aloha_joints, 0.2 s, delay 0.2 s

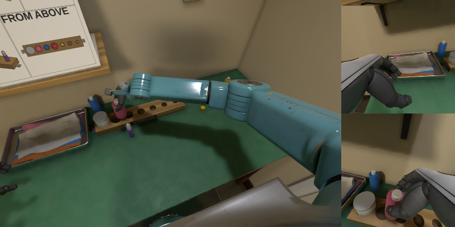R joints 66 15 -77 77 30 -50 90, 603 30 878, 6 52 -85, 99 -15 -2, 39, tips 15 19 124, 22 73 125, 4 74 125. L joints 54 94 -83 129 16 -29 115, 408 354 907, 21 -45 -87, -91 -42 0, 54, tips 15 -12 124, 21 -81 126, 4 -82 125. Torso joints 318. Base. Head -20 53. Camera 134 -26 1365, 57 -21 -80, -34 -94 0
[0.944, 1.647, -1.456, 2.246, 0.287, -0.509, 2.005, 0.57, 0.015, -0.012, 0.124, 0.021, -0.081, 0.126, 0.004, -0.082, 0.125, 1.153, 0.265, -1.350, 1.337, 0.532, -0.869, 1.578, 0.41, 0.015, 0.019, 0.124, 0.022, 0.073, 0.125, 0.004, 0.074, 0.125, 0.318, 0.000, 0.000, 0.000, -0.351, 0.920]

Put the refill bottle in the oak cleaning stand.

[0.944, 1.648, -1.456, 2.247, 0.287, -0.508, 2.005, 0.56, 0.015, -0.012, 0.124, 0.021, -0.081, 0.126, 0.004, -0.081, 0.125, 1.166, 0.197, -1.375, 1.271, 0.525, -0.854, 1.592, 0.25, 0.016, 0.037, 0.120, 0.021, 0.061, 0.123, 0.005, 0.067, 0.124, 0.317, 0.000, 0.000, 0.000, -0.350, 0.920]
